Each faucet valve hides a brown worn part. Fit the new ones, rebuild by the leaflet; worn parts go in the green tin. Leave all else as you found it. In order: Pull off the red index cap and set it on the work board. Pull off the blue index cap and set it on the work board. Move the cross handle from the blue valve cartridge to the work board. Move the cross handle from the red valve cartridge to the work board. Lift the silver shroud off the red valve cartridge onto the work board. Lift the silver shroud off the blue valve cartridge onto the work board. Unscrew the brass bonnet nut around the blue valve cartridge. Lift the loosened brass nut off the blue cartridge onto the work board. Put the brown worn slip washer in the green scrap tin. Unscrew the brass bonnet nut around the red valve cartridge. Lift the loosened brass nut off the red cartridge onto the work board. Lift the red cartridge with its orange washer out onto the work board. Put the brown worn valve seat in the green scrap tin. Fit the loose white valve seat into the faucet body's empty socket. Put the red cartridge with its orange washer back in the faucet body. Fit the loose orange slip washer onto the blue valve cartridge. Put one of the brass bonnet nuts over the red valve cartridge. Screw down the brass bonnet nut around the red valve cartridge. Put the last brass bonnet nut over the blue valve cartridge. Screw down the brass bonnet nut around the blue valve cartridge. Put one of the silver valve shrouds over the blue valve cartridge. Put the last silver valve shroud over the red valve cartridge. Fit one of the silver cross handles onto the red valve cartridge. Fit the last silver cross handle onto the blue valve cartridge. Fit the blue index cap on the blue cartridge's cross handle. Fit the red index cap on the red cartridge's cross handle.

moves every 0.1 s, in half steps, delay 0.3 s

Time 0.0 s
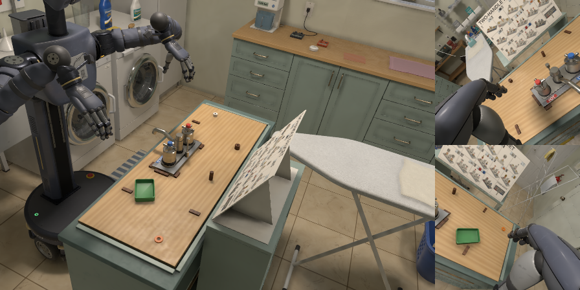C536 R422660477500600500588500453096t515488623i521606624m504606625r487607622l472604602e340661467 L474662589500600500412500547096t515512623i521394624m504394625r487393622l472396602e460645675

hold
R500496500 L500496500
R500484500e500484500 L500484500e500484500
R500468500e500468500 L500468500e500468500
R499454502e500456500 L499456502e500458500
R499446502e504454501 L499446502e500454497
R500454500e504458501 L500452500e500458497
R500464500e500466500 L500464500e500464500
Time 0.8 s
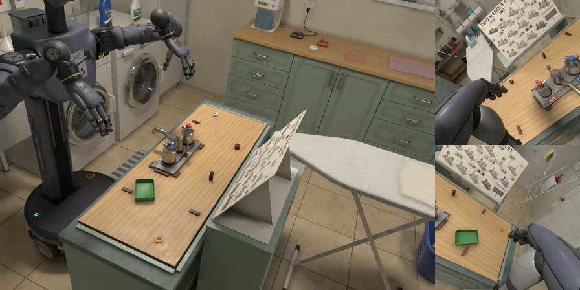C536 R422654477500600500588500453096t515488623i521606624m504606625r487607622l472604602e341655467 L474656589500600500412500547096t515512623i521394624m504394625r487393622l472396602e460640675

R500466500e498464499 L500466500e500464500
R500464500e498464499 L500464500e500464500
R498462499e500464500 L500464500e500464500
R500462500e500464500 L500464500e500464500
R500464500e500464500 L500464500e500464500
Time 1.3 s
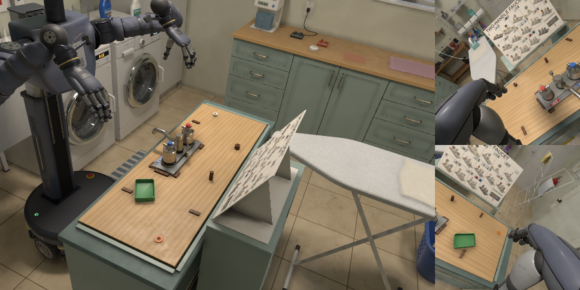C536 R422643477500600500588500453096t515488623i521606624m504606625r487607622l472604602e341645467 L474645589500600500412500547096t515512623i521394624m504394625r487393622l472396602e460629674

R500466500e500466500 L500466500e500464500
R500464500e500464500 L499464502e500462500
R499468502e496464499 L499468502e500464503
R499480502e493474499 L500480500e500474503
R500494500 L500494500
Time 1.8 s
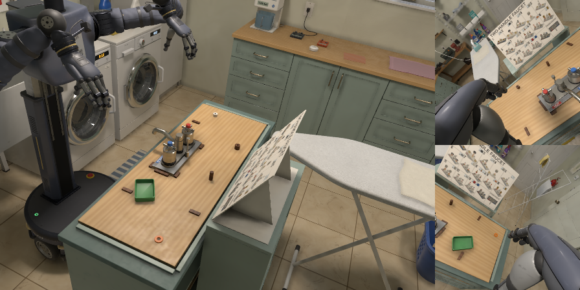C536 R422634477500600500588500453096t515488623i521606624m504606625r487607622l472604602e341637467 L474636589500600500412500547096t515512623i521394624m504394625r487393622l472396602e460621674

hold
hold
hold
hold
B504500498
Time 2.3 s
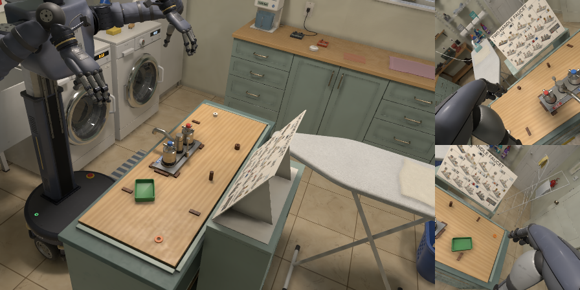C536 R422631477500600500588500453096t515488623i521606624m504606625r487607622l472604602e340632467 L474633589500600500412500547096t515512623i521394624m504394625r487393622l472396602e460616675

B516500493
B532500487
B546499481
B552499478
B551499479
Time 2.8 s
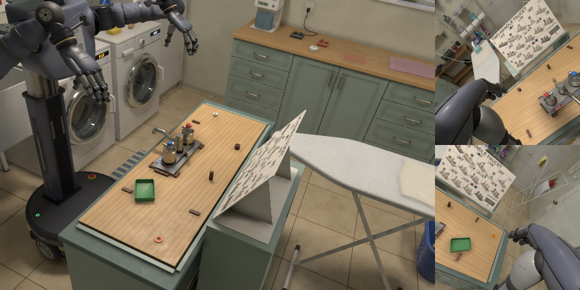C536 R423630474501600499587499451096t515488623i521606624m504606625r487607622l472604602e344632464 L478632585501600499413501549096t515512623i521394624m504394625r487393622l472396602e467616669

R496500499 B543499483
R489494507 B529500487
hold
R490492510
hold
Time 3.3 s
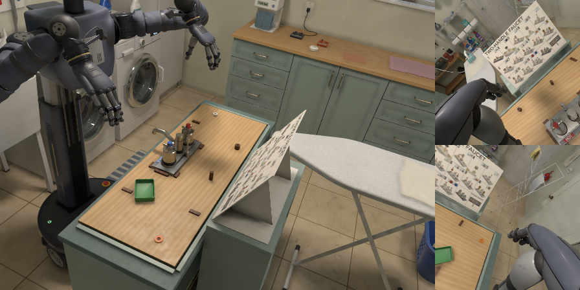C536 R436632455499600500584501445096t515488623i521606624m504606625r487607622l472604602e353632454 L498633562499600500416499555096t515512623i521394624m504394625r487393622l472396602e489616651

hold
hold
hold
hold
hold
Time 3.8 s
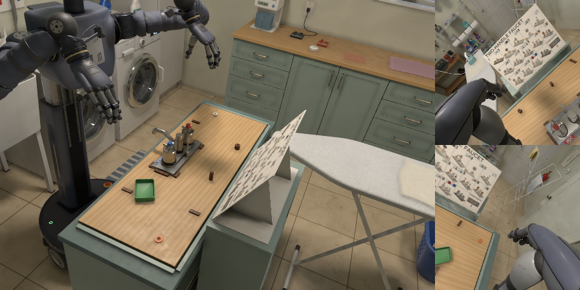C536 R436631455500600500584500445096t515488623i521606624m504606625r487607622l472604602e354632452 L498632562500600500416500555096t515512623i521394624m504394625r487393622l472396602e491616649

hold
hold
hold
hold
Li501500500r500511501l500502501
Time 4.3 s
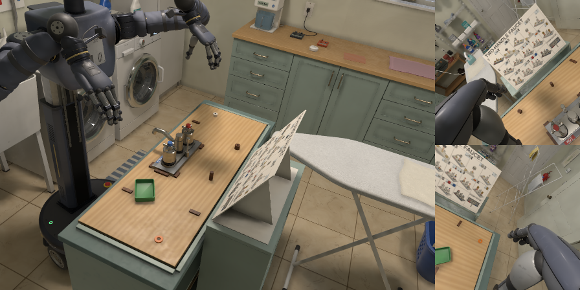C536 R435631455500600500584500445096t515488623i521606624m504606625r487607622l472604602e354632452 L498632562500600500416500555096t515512623i521394624m504394625r487393622l472396602e491616649

Li502500500m501500500r500542494l502524507
Li502500500m502500500r502563467l506554496
Lr503551448l507561468
Ll505539455
Ll501511465
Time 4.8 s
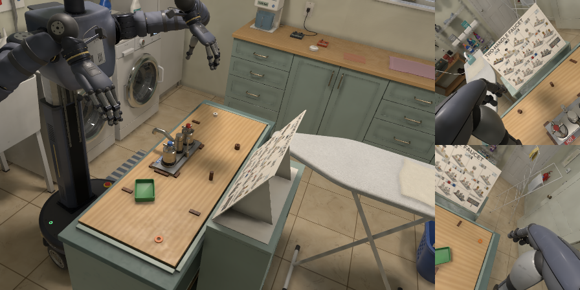C536 R436631455500600500584500445096t515488623i521606624m504606625r487607622l472604602e354632452 L498632562500600500416500555096t515512623i522395624m505394625r487423620l473411608e491616649

Ll500499484
Lt500499500i501502501m500501500r500499495l500499494
L498510499500508500500t500491501i501512501m500509500
L497526498500520500500t500489501i500514501m500512500
L494548495500528500500t500485501i500512500m500512500
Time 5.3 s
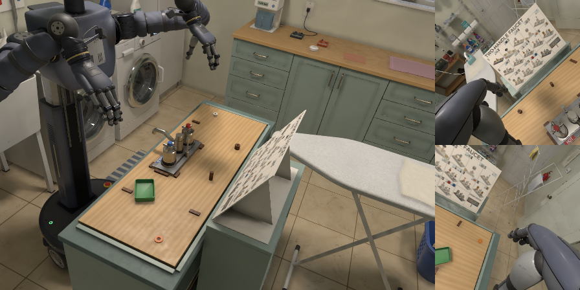C536 R436631455500600500584500445096t515488623i521606624m504606625r487607622l472604602e354632452 L498632562500600500416500555096t515512623i523394624m506394625r490461570l478461562e491616649

L492570494500528500500t500488500i500510499m500512500
L491584493500524500500t500487500i500511500m500512500
L491588493499522502500t500486500i500512500m500512500
L492586491499520502500t500487500i500512500m500512500
L492586491500518500500t500490500i500511500m500512500e495534516
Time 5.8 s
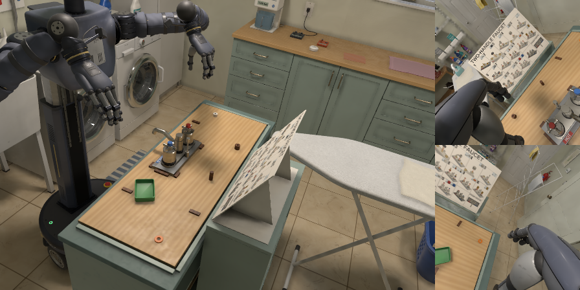C536 R436631455500600500584500445096t515488623i521606624m504606625r487607622l472604602e354632452 L496647560500600501430500571064t515493624i524415625m506413625r490460566l478461560e491625653

L491586493500518500500t500493500i500505500m500505500e494532518
L491586493498518499500t500498500i500503500m500505500e493536515
L491586493498520499500t500498500e493536512
L491586493500522500500t500495499i500505499m500505499r500500499l500500499e494534508
L493580492500524500500t500500499i500501500m500501500
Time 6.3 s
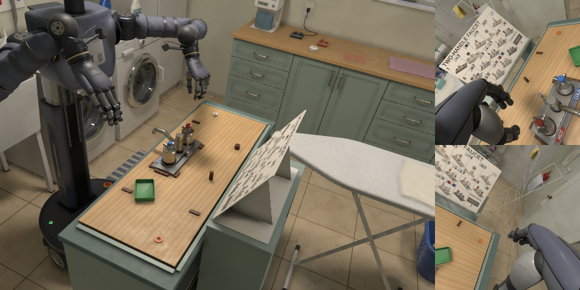C536 R436631455500600500584500445096t515488623i521606624m504606625r487607622l472604602e354632452 L494667558500600500442500582036t515479624i524428625m506426625r490460566l478461560e490633657

L494572495500528500500t500493499i499504500m500504499r500500499
L497548498499522502500t500501500i500498500m500499500r500500501
L498520499499510502500t500501501i500498500r500500501
hold
hold
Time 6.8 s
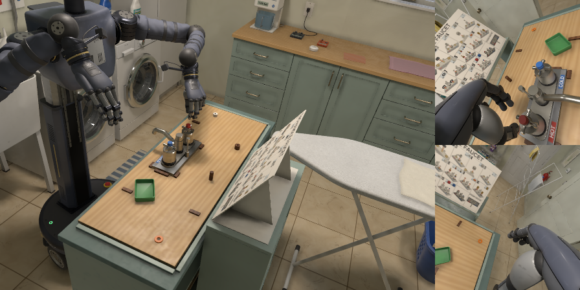C536 R436631455500600500584500445096t515488623i521606624m504606625r487607622l472604602e354632452 L492689556500600500463499593027t515474624i523432625m506432625r490460566l478461559e488642660

L500504500
L500520500
L500538500
L500544500
L500540500t500495500i500503500m500503500
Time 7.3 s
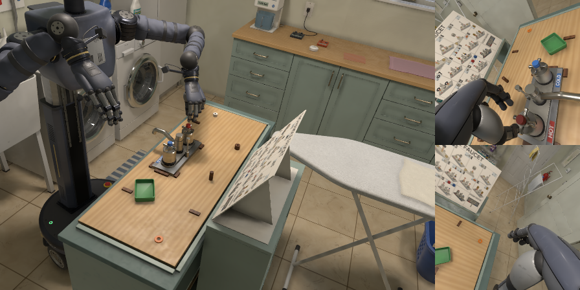C536 R436631455500600500584500445096t515488623i521606624m504606625r487607622l472604602e354632452 L492690556500600500464500593032t515477625i524430625m506429625r490460566l478461559e488642660

L499530502500502497500t500488500i500511500m500511500
L499520502i500511500m500511500
L500510500500500500500t500495500i500505500m500504500
L500506500i500502500m500501500
Lt501491497i499503499m500502499r500500499
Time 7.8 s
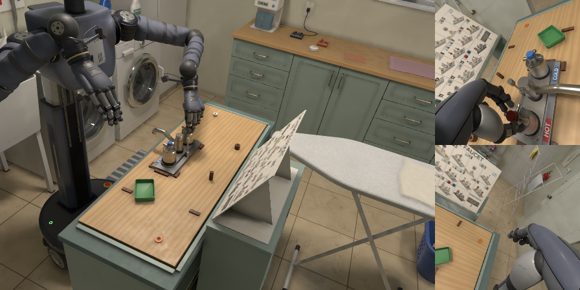C536 R436631455500600500584500445096t515488623i521606624m504606625r487607622l472604602e354632452 L492700556500600500465500594016t515469625i524438625m506438625r490460566l478461559e487647660

L501502498t502483494i499507497m500507497r500500497l501499498
Lt502477491i498510496m500509496
Lt502478492r500500497l501499497
Lr500500497
Lr500500497l500500498
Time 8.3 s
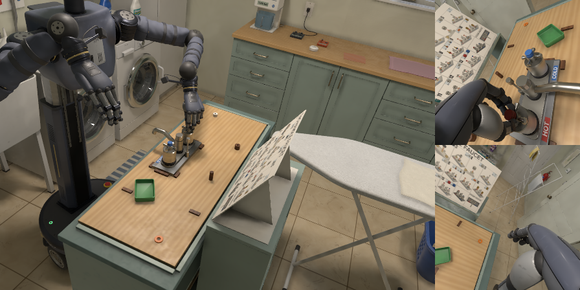C536 R436631455500600500584500445096t515488623i521606624m504606625r487607622l472604602e354632452 L492701557500600500464500593012t515467624i523440625m506440624r490460564l479460557e487647660

Lr500500497l500500498
hold
L501498498r500500497l500499498
L501496498
Lr500499497l500499498
L501494498
L501492498
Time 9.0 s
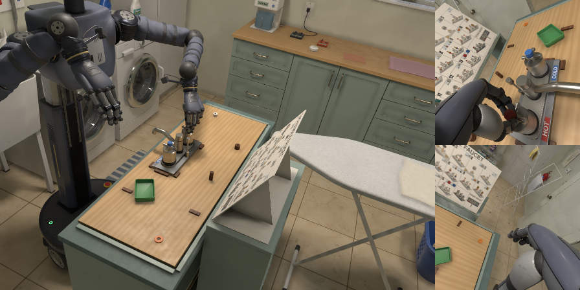C536 R436631455500600500584500445096t515488623i521606624m504606625r487607622l472604602e354632452 L492701557500600500464500593012t515467624i523440625m506440624r490460559l479460554e487647660

L501490498r499499499l500499499
L501488498
L500486497
L500486497i499509497m499509496r500498499
L500490500
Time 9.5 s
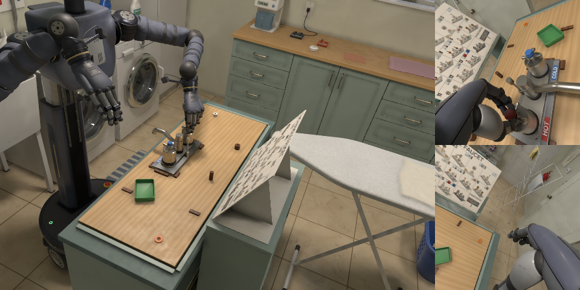C536 R436631455500600500584500445096t515488623i521606624m504606625r487607622l472604602e354632452 L492701557500600501464499593012t515467624i523440625m506440625r490459556l478458552e487647660

L500492500
L500494500
hold
hold
hold
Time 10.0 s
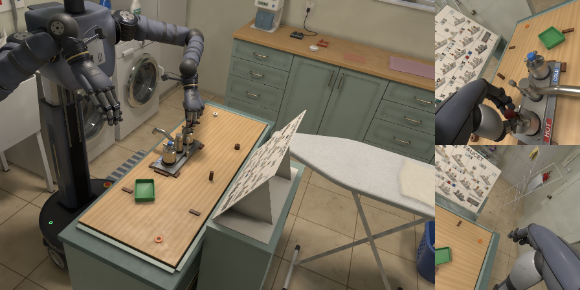C536 R436631455500600500584500445096t515488623i521606624m504606625r487607622l472604602e354632452 L492698556500600500464500593011t515466624i524440625m505441624r490457556l478458551e487646660

L500496500t500485495i498507498m501506498
L502492501t500488496i499506498m501504498
L502488501t500491497i499505498m501503498
L505486504t499494499i499504499m500502499
L521490509t499496499i499503499m500502499r500500501
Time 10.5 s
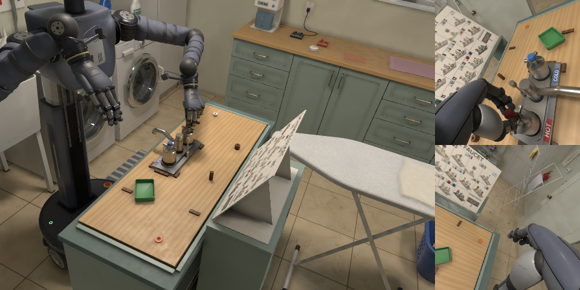C536 R436631455500600500584500445096t515488623i521606624m504606625r487607622l472604602e354632452 L492697556500600500464500593012t515466624i524439625m506440625r490457556l478458551e488646660

L541500516t500496499r500501502l501501501
L559522525l501501502e494490518
L572544531t501496499i500502500m500502500r500501502
L575560530r500501502l500501502
L568572530t501495499
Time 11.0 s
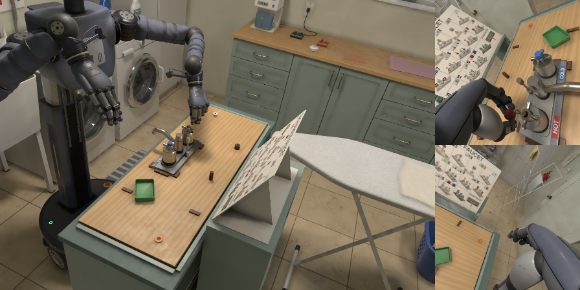C536 R436631455500600500584500445096t515488623i521606624m504606625r487607622l472604602e354632452 L500697560500600500464500593014t514468624i524439625m506439625r490458557l479459552e487644662

L554582524i499503499m500503499
L542586517t500494499
L525576510l501500499
L512560504
L503542502
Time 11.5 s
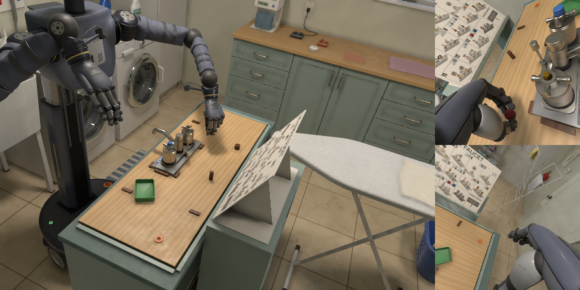C536 R436631455500600500584500445096t515488623i521606624m504606625r487607622l472604602e354632452 L515714566500600500464500593014t515468624i524439625m507439625r490459559l478460554e485647664

L499526502t501496499i500502499m500502499
L500512500t500499500i500501500m500501500
L498506499t500501500i500499500m500499500
L500508500t500502500i500498500m500498500
L499510502t500503500i500496500m500496500
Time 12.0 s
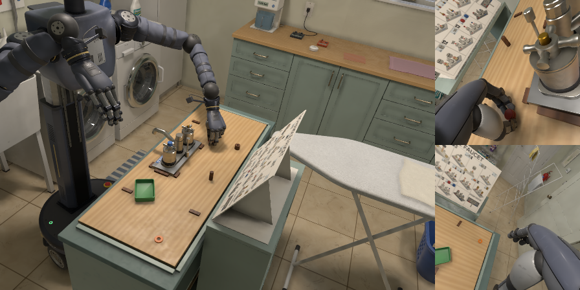C536 R436631455500600500584500445096t515488623i521606624m504606625r487607622l472604602e354632452 L518726567500600500464500593014t515468625i524439625m507439625r490459559l479460553e485653661

L499512502t500504500i500495500m500495500
Lt500508500i500495500m500494500r500500502l500501502
Lt501508500m500496500r500501505
Lt501508500l501502503
L499506504t501510500i500495500m500497500r500501504l501501503
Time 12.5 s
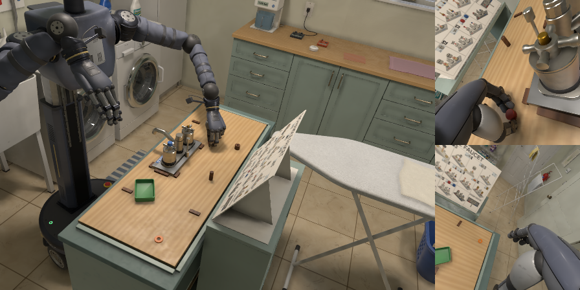C536 R435631455500600500584500445096t515488623i521606624m504606625r487607622l472604602e354632452 L518726567500600500464500593021t514470624i524434625m507434625r490459559l479460553e485653661

L499482504t502511501m500496501l500500502
L498454503t501509501i500494501r500500502l500500502
L493422492t500501500i500498500e504466511
L482410481t499496500i500501500e508466503
L467412464m500501499l500499501e511472493
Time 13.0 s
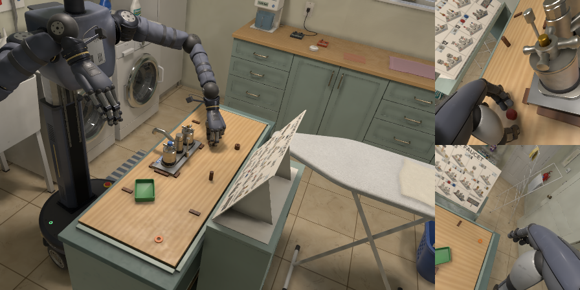C536 R436631455500600500584500445096t515488623i521606624m504606625r487607622l472604602e354632452 L518722567500600500464500593037t516481624i524429625m507429626r490460565l479461558e485652662

L452422448
L443432436t500498500
L439444432
L434452429
L431458426
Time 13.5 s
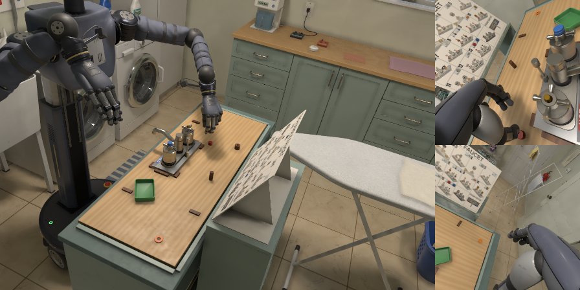C536 R436631455500600500584500445096t515488623i521606624m504606625r487607622l472604602e354632452 L508701556500600500464500593033t515477624i524430625m507430625r490460566l479461559e488645658

L430466423e519494423
L429472422
L429482422
L430492423
L442508435
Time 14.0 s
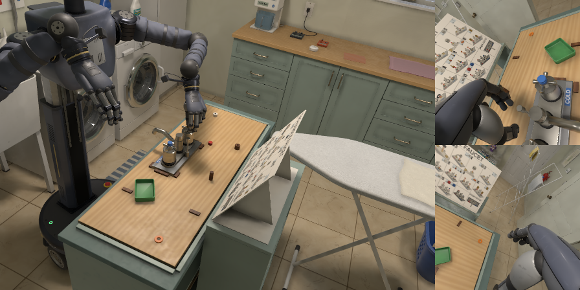C536 R436631455500600500584500445096t515488623i521606624m504606625r487607622l472604602e354632452 L490691537500600500464500593032t515477624i524430625m507430625r490460566l479461559e493645639

L455524453
L476540476e495518471
L491546493t500497500i500503500m500503500
L500540500t500489500i500511500m500511500
L502528501t500489500i500511500
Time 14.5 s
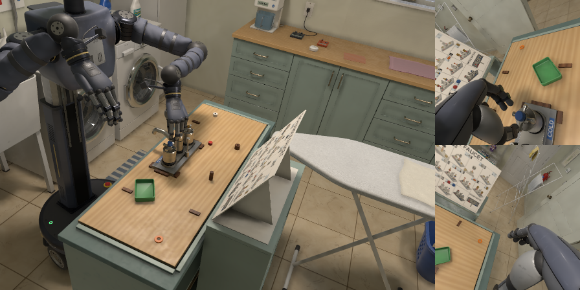C536 R436631455500600500584500445096t515488623i521606624m504606625r487607622l472604602e354632452 L477693522500600501464499593032t515477624i524430625m507430625r490460566l479461559e493648623

L500514500t500498500i500501500m500501500
L500506500t501492498i499503499m499503499r500500498l500500499
Lt502484495i499506498m499506497r500500497l500500497
Lt502480493i499510497m499509496l501500497
Lr500500497
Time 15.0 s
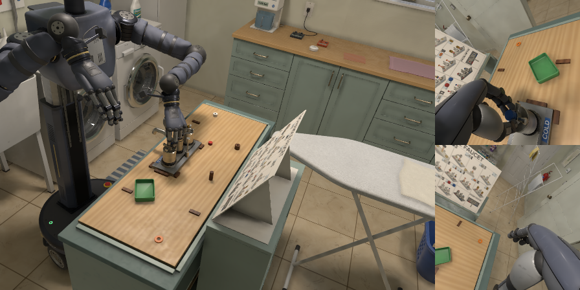C536 R436631455500600500584500445096t515488623i521606624m504606625r487607622l472604602e354632452 L477700522500600500464500593017t515469624i524438625m507437625r490460566l479461559e492652622

Lt501481493i498509497m500509496r500500497l501499498
Ll500500498
Lr500500497l500500498
Li499508497m500509497l500500498
L500498500r499500497l500499498
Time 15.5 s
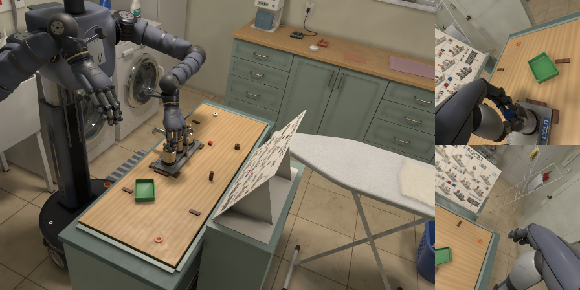C536 R436631455500600500584500445096t515488623i521606624m504606625r487607622l472604602e354632452 L477701522500600500464500593012t516466624i523440625m506439624r491460561l479460555e492652622

hold
L500496500t501484495i499507498m500508497r500499498l500499498
Lt500487496i499505498m500506497
L500494500t500485495i499506498m500508497l500499499
L500492500t501483494i498508497m500509496r499499499
L500492500t501481493
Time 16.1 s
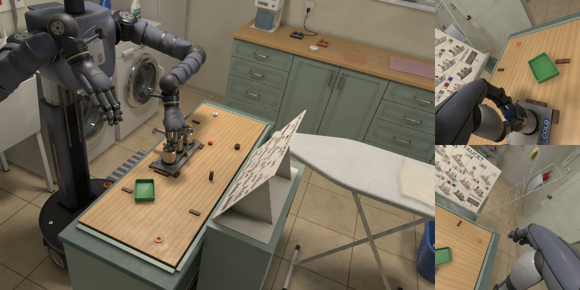C536 R436631455500600500584500445096t515488623i521606624m504606625r487607622l472604602e354632452 L477701522500600500464500593012t516466624i524440625m506439625r490459557l478459552e492652622

L500490500m499510495r500498499
L500488500
L500488500
L500492500
L500492500
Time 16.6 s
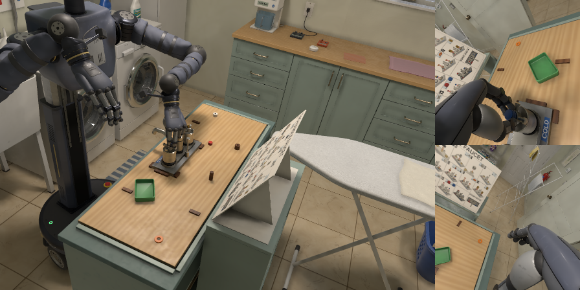C536 R436631455500600500584500445096t515488623i521606624m504606625r487607622l472604602e354632452 L477699522500600500464500593012t515466624i523440625m506439625r490458556l478458551e492651622

hold
hold
hold
L500496500t500486495i499506498m500507497
L500490500t500489497i499505499m500506498
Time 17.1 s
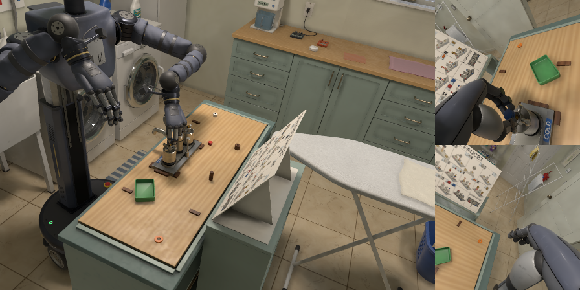C536 R436631455500600500584500445096t515488623i521606624m504606625r487607622l472604602e354632452 L477697522500600500464500593011t515466624i523440625m506439625r490457556l478458551e492650622

L501486498t500491497i500504499m500505498
L505488496t500493498i500503499m500504498
L520492490t500493498i500502499
L537500481t500494499m500503499r499500500
L556522470t500495499
L568544464i499501500r500500501e494510478
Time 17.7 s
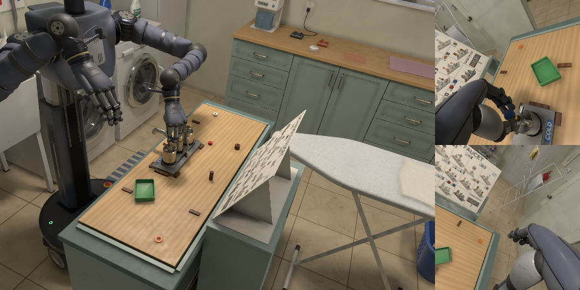C536 R436631455500600500584500445096t515488623i521606624m504606625r487607622l472604602e354632452 L478695521500600500464500593013t515467624i524440625m506439625r490457556l478458551e493649621

L570564465l501500501e491518475
L563574468r500500501e488526473
L552582475t500495499m500503499
L540586481r500501501l500501501
L524578488
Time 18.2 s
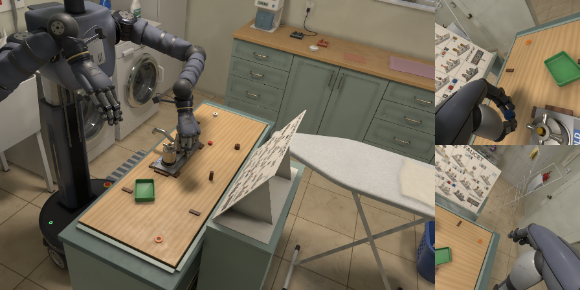C536 R436631455500600500584500445096t515488623i521606624m504606625r487607622l472604602e354632452 L492703514500600501464499593014t515467624i523439625m506439625r490457557l478458551e491651617

L509562495
L503542500
L500526500t500497499m500502499
L500514500t500499500i500501500m500501500
L500506500t500501500i500499500m500499500
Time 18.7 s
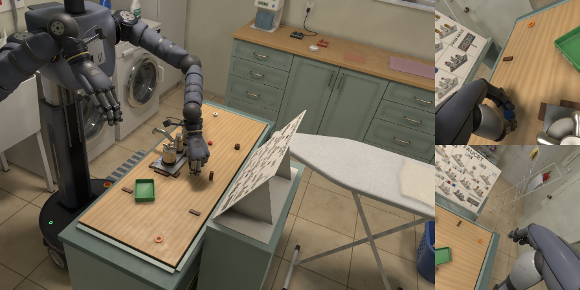C536 R436631455500600500584500445096t515488623i521606624m504606625r487607622l472604602e354632452 L501723509500600501464499593014t515467624i523439625m506439625r490458558l478459553e487660611

Lt500502500i500497500m500498500
Lt500503500i500496500m500496500
Lt500505500i500495500m500495500
Lt500508500i500495500m500495500r500500502l500500502
Lt500508500l500500503
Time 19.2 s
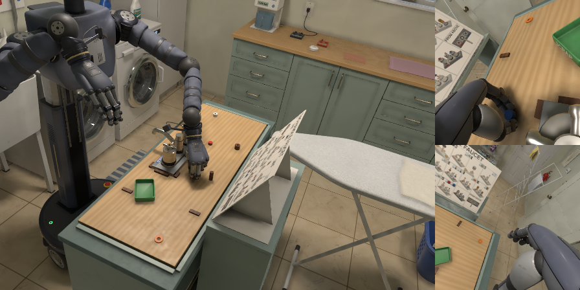C536 R436631455500600500584500445096t515488623i521606624m504606625r487607622l472604602e354632452 L501726509500600500464500593017t515469624i523437625m506437625r490458558l478459553e486662610

Lt500507500r500501506l500501503
L500496500t500507500i500496500m500497500l500500503
L500476500t500513499i500490500m500490500r500501505
L497450500t500508500r500500502l500500502e512472507
L492426504t500503500r500500502e517462513
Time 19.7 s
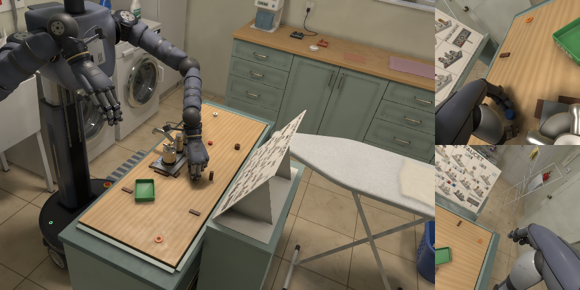C536 R436631455500600500584500445096t515488623i521606624m504606625r487607622l472604602e354632452 L501726509500600500464500593030t515477624i523432625m506431625r490459561l478460555e486662610

L483414509l501501502e518460516
L467412517e517462523
L452416523e515464527
L440426532e512472527
L433436534e510474526
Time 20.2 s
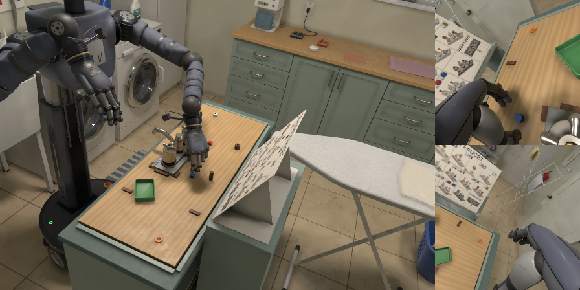C536 R436631455500600500584500445096t515488623i521606624m504606625r487607622l472604602e354632452 L499712510500600500464500593049t515486624i523422625m506422625r490460566l478460559e490655613

L430454535e507482521
L437474532e504490518
L454502523
L475526513
L488542506
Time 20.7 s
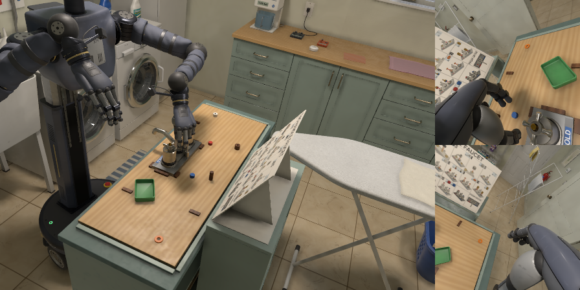C536 R436631455500600500584500445096t515488623i521606624m504606625r487607622l472604602e354632452 L482693519501600500464501593049t515485624i523422625m506421625r490459566l479461559e493647621

L496548502
L500542500
L500526500
L500512500
hold
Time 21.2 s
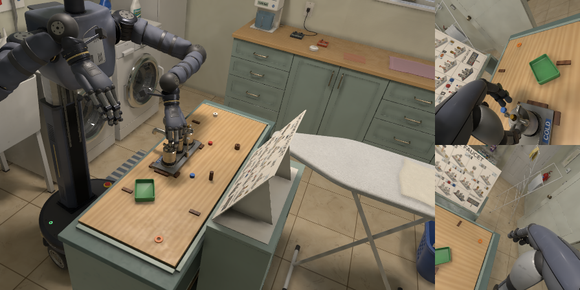C536 R436631455500600500584500445096t515488623i521606624m504606625r487607622l472604602e354632452 L477700521500600500464500593049t515485624i523422625m506421625r490459566l479461559e492652622

hold
Lt500495500i500504500m500504500
Lt500488500i500512500m500512500
Lt500488500m500512500
Lt500489500i500512500m500512500
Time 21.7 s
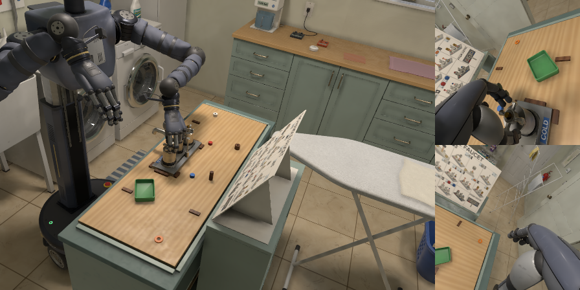C536 R436631455500600500584500445096t515488623i521606624m504606625r487607622l472604602e354632452 L477704521500600500464500593047t515484624i523422625m506422625r490459566l479461559e491654622

Lt500501500i500501500m500501500
L499500502t501498499i500502499m500501498r500500498l500500499
Lt501493497i500503498m500503497r500500497l500500497
Lt501491498i500504499
Lt501491498i499506499m499506499r500500497l501499497
